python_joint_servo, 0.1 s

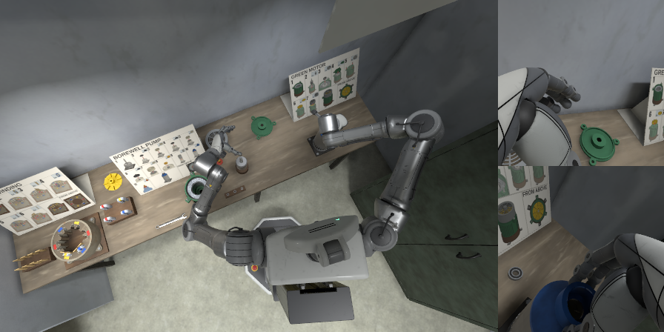R joints 103 52 -118 121 69 -81 154, 620 -234 220, 1 1 -100, 47 -88 0, 46, tips 13 17 134, 30 77 136, 7 82 136, -11 47 60. L joints 10 36 1 139 47 -77 71, 557 242 290, 19 -74 -64, -97 -26 1, 104, tips 8 15 130, 25 -117 132, 7 -117 133, -12 -118 128. Torso joints 812. Base. Camera 97 202 1436, 28 -1 -96, -7 -100 -1
right.servo_j([1.799, 0.916, -2.067, 2.109, 1.208, -1.411, 2.680])
right.gripper.move(0.046)
right.move_thumb(0.013, 0.017, 0.134)
right.move_index(0.030, 0.077, 0.136)
right.move_middle(0.007, 0.082, 0.136)
right.move_ring(-0.011, 0.047, 0.060)
left.servo_j([0.170, 0.627, 0.022, 2.424, 0.813, -1.345, 1.235])
left.gripper.move(0.104)
left.move_thumb(0.008, 0.015, 0.130)
left.move_index(0.025, -0.117, 0.132)
left.move_middle(0.007, -0.117, 0.133)
left.move_ring(-0.012, -0.118, 0.128)
torso.move(0.812)
base.move(0.000, 0.000, 0.000)

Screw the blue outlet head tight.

right.servo_j([1.801, 0.893, -2.049, 2.090, 1.292, -1.458, 2.743])
right.gripper.move(0.030)
right.move_thumb(0.015, 0.047, 0.127)
right.move_index(0.024, 0.061, 0.131)
right.move_middle(0.006, 0.059, 0.128)
right.move_ring(-0.011, 0.046, 0.061)
left.servo_j([0.165, 0.627, 0.024, 2.432, 0.813, -1.346, 1.237])
left.move_index(0.025, -0.118, 0.132)
left.move_ring(-0.012, -0.117, 0.129)
